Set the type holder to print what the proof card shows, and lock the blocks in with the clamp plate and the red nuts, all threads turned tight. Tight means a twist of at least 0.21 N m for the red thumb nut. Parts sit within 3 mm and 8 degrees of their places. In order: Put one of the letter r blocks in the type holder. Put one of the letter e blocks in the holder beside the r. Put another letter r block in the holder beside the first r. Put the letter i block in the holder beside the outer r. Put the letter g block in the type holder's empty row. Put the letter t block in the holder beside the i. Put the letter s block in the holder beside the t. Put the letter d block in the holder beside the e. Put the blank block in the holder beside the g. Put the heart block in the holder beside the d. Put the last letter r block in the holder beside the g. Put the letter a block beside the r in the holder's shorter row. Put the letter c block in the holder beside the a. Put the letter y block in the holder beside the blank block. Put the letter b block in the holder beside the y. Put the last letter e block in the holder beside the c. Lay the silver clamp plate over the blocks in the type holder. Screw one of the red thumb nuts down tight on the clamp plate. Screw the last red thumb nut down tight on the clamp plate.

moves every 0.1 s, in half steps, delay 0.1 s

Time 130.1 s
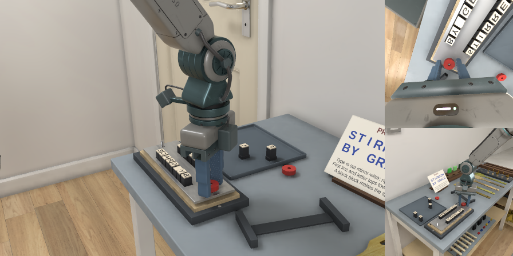C523 R507596418500600500530500595036e458475383

R500500500500424498500
R498500500500458498500
R500500502500486500500
R500500500
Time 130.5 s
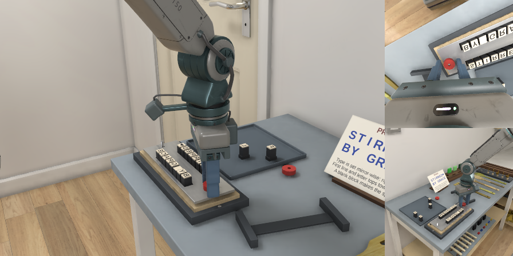C523 R507596418501600500484500599036e458477379

hold
R498500500500500500464
hold
hold
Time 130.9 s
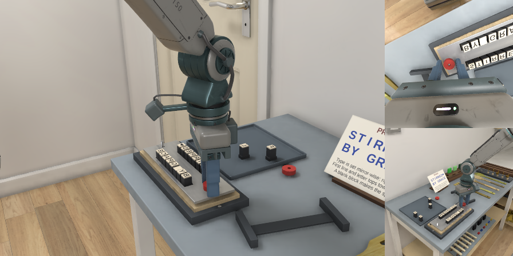C523 R507596419500600500484500599025e458477379

hold
R500500500500506500500
R500500500500530500500
R500500500500560500500
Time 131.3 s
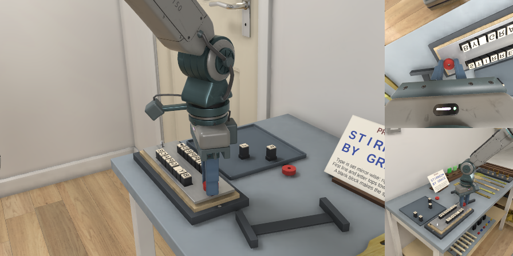C523 R507596419500600500493500600025e458477380

R500500498500588502500
R500502498500608502500
R500502498498616502500
R500502498498618502500
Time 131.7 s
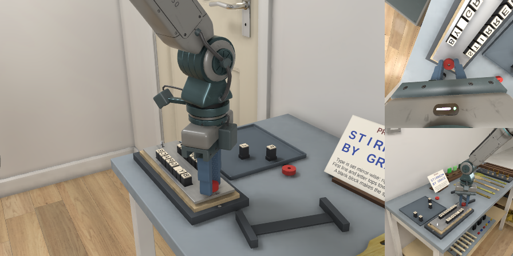C523 R507596419501600500562499578025e457473389

R500502496498618502500
R498502496498620502500
R498502496498620504500
R498502496498618504500
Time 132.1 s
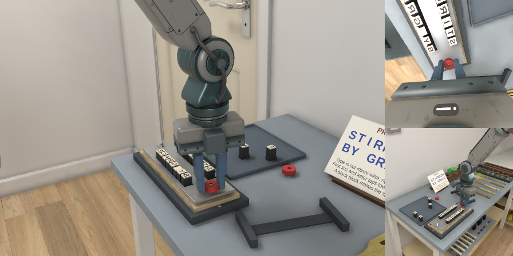C523 R507596419501600500600499501025e455470398

R498502496498618504500
R496502496498618504500
R496502496500618504500
R496502496500620504500
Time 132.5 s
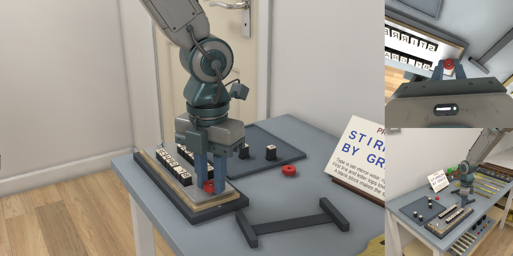C523 R508596419501600500565499424025e454469408

R496504496500620504500
R496504496500618504500
R496504496500618502500
R496504496500618502500
